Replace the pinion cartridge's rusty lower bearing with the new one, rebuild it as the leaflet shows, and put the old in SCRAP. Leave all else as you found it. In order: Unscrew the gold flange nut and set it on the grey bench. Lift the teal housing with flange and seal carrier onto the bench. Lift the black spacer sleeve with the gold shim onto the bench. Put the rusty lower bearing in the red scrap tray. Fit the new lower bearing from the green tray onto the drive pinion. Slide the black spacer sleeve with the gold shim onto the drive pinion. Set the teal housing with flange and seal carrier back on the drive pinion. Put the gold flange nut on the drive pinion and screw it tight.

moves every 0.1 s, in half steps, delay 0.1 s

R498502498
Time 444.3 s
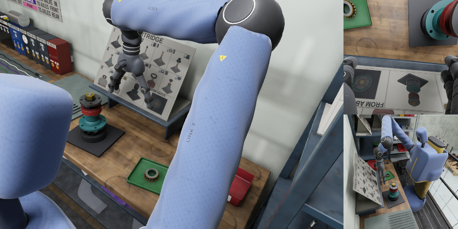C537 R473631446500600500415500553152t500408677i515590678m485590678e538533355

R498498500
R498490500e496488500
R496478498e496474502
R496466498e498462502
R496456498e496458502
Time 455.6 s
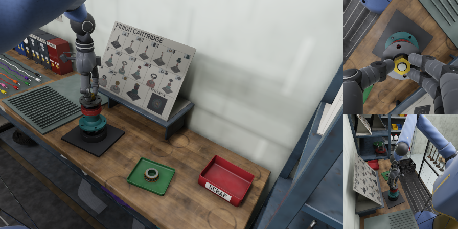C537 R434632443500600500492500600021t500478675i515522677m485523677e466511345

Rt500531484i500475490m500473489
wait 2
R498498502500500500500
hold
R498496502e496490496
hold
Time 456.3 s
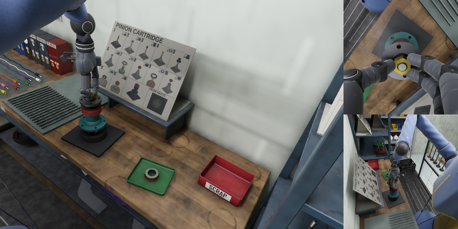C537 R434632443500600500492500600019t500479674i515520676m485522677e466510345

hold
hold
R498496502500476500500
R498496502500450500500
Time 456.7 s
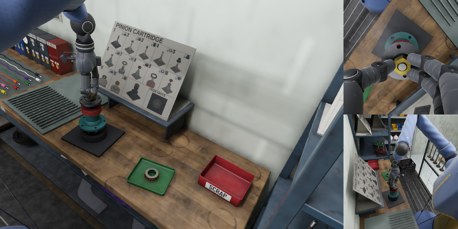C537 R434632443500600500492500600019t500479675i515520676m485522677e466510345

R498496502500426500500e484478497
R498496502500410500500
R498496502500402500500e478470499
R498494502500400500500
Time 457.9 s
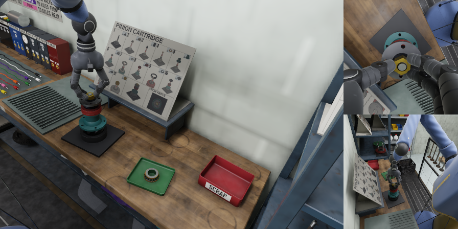C537 R435632444500600500409500458019t500479675i515520677m485522677e455496347

R496494502500402500500
R496494502500402500500
R496494500500402500500e470472501
R496494500502404500500
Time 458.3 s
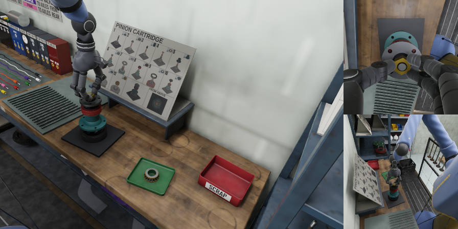C537 R434632444500600500459500409019t500479675i515520677m485522677e450492348

R496494500502402500500e468470501
R496494500500402500500
R496494498500402500500
R496494498502402500500e468474501
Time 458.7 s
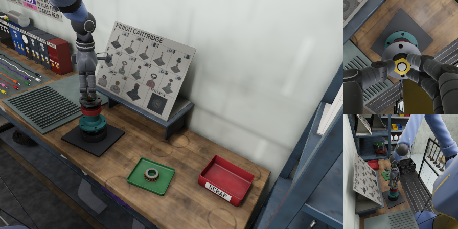C537 R434632444500600500529500404019t500479675i515520677m485522677e443486350

R498494498502402500500
R498494498500402500500
R498494498500402500500e464476506
R498494498500402500500
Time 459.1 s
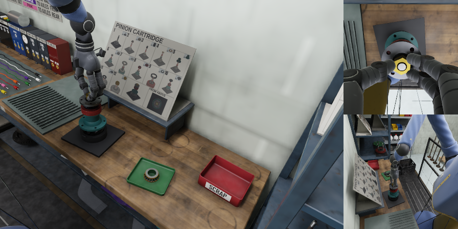C537 R433632444500600500585500447019t500479675i515519676m485521677e437482352

R498492498502402500500
R500492498500404500500e464476504
R500494498500418500500e466478508
R500492500500436500500t500524489i500483493m500480492
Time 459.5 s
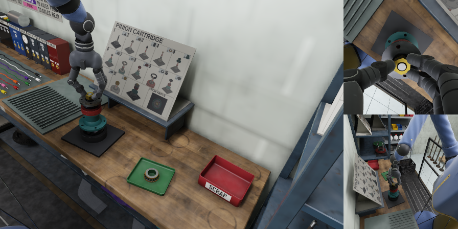C537 R433632444500600500599500514019t500479675i515519677m485521677e430477354

R500492500500464500500t500508497i500494498m500493498
R500494500500492500500t500499500i500501500m500501500
R500494500500524500500t500498500i500502500m500502500
R498496500500550500500t500498500i500503500m500503500
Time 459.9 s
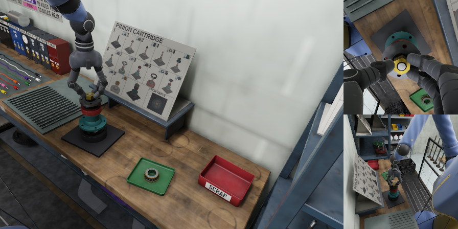C537 R433631444500600500590500543022t500477675i515520677m485522678e427475355

R498500500500572500500t500497500i500503500m500503500e522512489
R496504502500586498500t500494500i500507500m500505500
R496502504500592498500t500493501i500507501
R496502504498594500500i500505501m500503500
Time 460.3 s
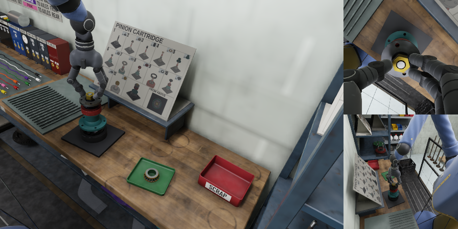C537 R434631444500600500600500497031t500473676i515525677m485526678e431477353

R498502502498594500500t500498501e531520489
R498502502500594500500m500501500
R496502502500594500500m500501500e528518491
R498502502500594500500
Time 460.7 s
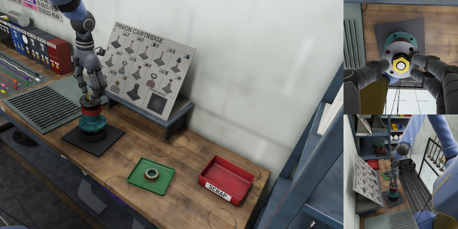C537 R434631444500600500569501428039t500468677i515530678m485529678e440483350

R498500502498594500500
R498502502498594500500e526522491
R498502502498592498500
R498502502500594498500
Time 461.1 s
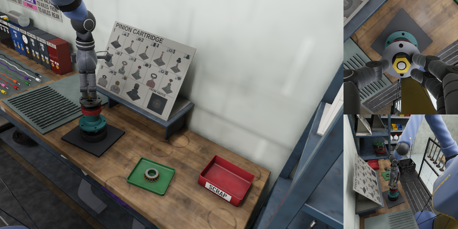C537 R434631444499600500516500401039t500468677i515530678m485530678e444487349

R498500502500594500500e528522489
R500502500500594500500
R498502500498592500500
R498502500498594500500e522522495
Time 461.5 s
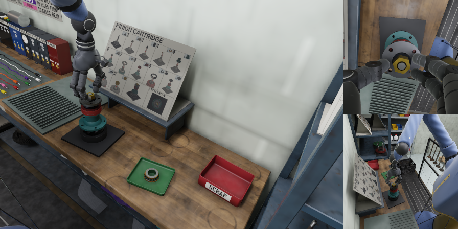C537 R434631444500600501450500414039t500468677i515530678m485530678e450492347

R498502500498594500500
R498500500500594498500
R498502498500594498500e522520493
R498502500498594500500
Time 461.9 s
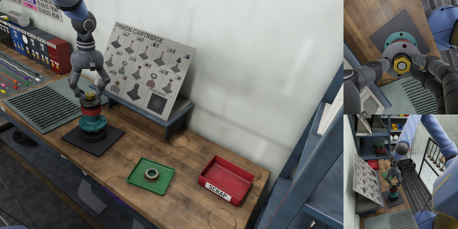C537 R434631444500600500406500465039t500468677i515530678m485530678e455497346

R496502500498594500500e518520497
R496502500498592500500
R496500500500592500500e518520493
R496502500500594500500
